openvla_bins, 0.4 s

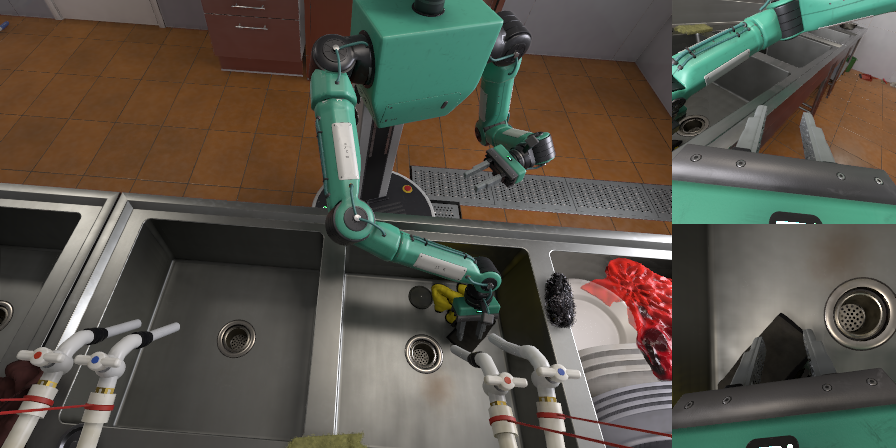R 374 310 1032, 1 87 49, -100 5 -6, 44. L 379 -120 1010, -90 44 -7, -41 -77 49, 40. Camera 1089, 4 -56 -83

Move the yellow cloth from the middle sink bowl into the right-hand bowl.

128 130 130 128 127 127 103 128 128 128 128 128 128 92
